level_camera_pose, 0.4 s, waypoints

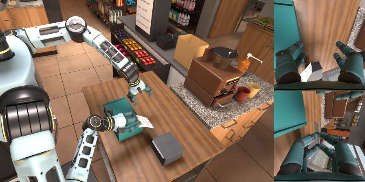R 35 632 487, 82 39 41, 35 -92 18, 0, tips 19 -5 130, 19 7 130, -19 7 131, -19 -5 130. L 62 630 656, 33 93 18, 81 -38 44, 82, tips 18 49 131, 19 -49 131, -19 -49 131, -19 49 131. Base. Camera 792, 4 66 75, 100 -6 0
R509658372582539541535408518000t500500500i500500500m500500500r500500500 L515658414533593518581462544082t500500500i500500500m500500500r500500500 B500500500

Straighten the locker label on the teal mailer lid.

R488658395576551541544414524000t500505497i500489495m500487494r500510495 L515658414533593518581462544083
